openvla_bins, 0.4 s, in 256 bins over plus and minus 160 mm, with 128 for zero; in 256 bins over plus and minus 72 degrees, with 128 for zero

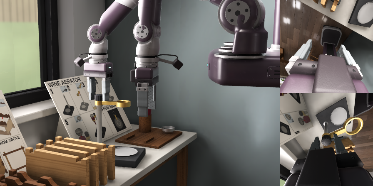R -145 14 1423, 1 99 17, 87 8 -49, 48. L 21 46 1169, 0 99 17, 24 -16 96, 94. Base. Camera 481, 0 -99 -17

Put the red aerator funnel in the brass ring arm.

134 103 136 128 118 127 130 128 128 128 128 128 128 255 128 128 128
